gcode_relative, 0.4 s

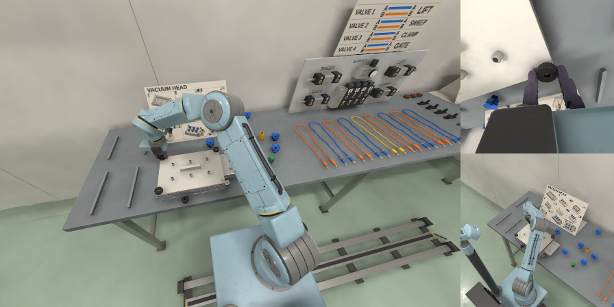R 537 370 78, 0 0 -100, 22 98 0, 29. Base. Camera 16 168 625, 65 -14 -75, -21 -98 0

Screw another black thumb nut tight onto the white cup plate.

G91 G1 X-3.8 Y1.3 Z0.0 A0.0 B0.0 C-12.4 S20.7
